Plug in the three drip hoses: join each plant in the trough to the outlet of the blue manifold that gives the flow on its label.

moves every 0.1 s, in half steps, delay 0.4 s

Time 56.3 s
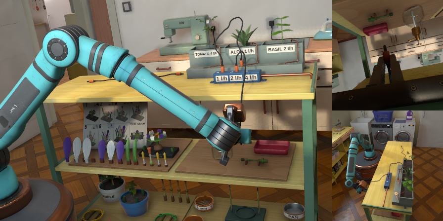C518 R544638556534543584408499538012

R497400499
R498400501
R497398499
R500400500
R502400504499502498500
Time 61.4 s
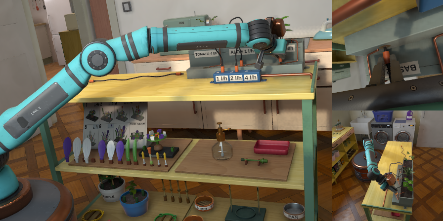C518 R598585613551553568420500560012

R500524503
R500530503495500504500
R502530503495500504500
R502536503
R502536503496500505500
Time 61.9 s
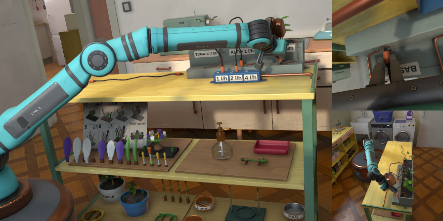C518 R598585613551554567420501560012

hold
hold
hold
R500518503
R498510501498500501500
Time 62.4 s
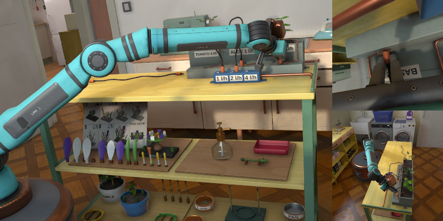C518 R598587613551555567420501560012

R497500500
R496492498500500500500
hold
R496490498
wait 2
R496490498502500499512
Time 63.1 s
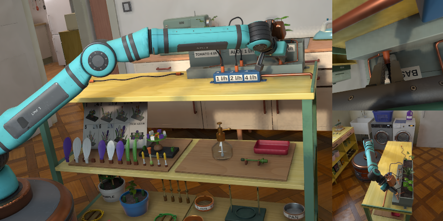C518 R598587613550555567420501560012

hold
hold
hold
R498498497
R496496495
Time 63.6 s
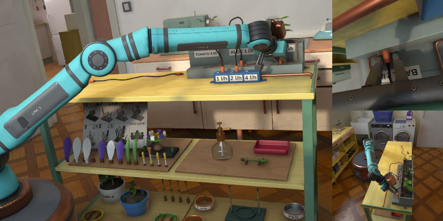C518 R598586614551554567420501560024

R489490488
R480484477
R468470461
R457456442
R446448428
